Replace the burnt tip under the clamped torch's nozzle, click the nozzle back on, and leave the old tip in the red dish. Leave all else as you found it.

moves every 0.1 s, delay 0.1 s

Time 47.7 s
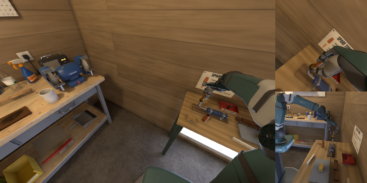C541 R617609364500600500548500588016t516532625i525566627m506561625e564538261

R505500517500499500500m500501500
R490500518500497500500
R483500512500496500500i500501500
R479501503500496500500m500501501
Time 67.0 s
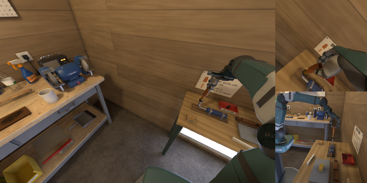C541 R616596367500600499546500589016t515531624i524562625m506561625e564538261

R499514500
R499509500
R499504500500500500500
hold
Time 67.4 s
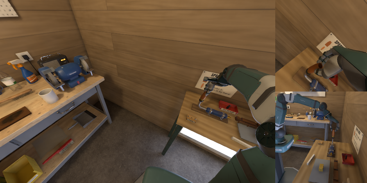C541 R615603367500600500546500589016t515531624i524562625m506561625e564538262

hold
hold
R499501500t501522492i499491497m499487494
R499503500t503533486i498485495m499482491
R499505500t503533485
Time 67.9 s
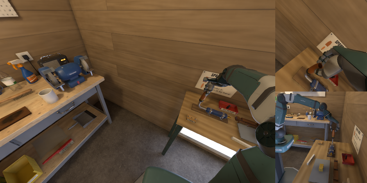C541 R615604367500600500546500589016t515531624i524562625m506561625e564538262

R499507500t503533485i497485494m499481490
R499510500m498480490
R499514500
R499515500
